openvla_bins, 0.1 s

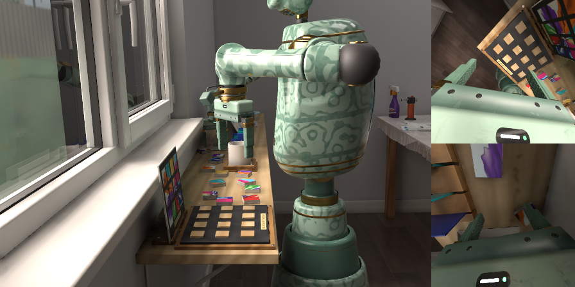R 1 3 2176, 4 98 21, -100 5 -4, 87. L 48 12 1141, 5 98 20, -49 -15 86, 110. Base. Camera 480, -4 -98 -20

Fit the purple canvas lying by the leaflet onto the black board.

129 130 130 131 116 126 202 128 128 128 128 128 128 255 128 128 128
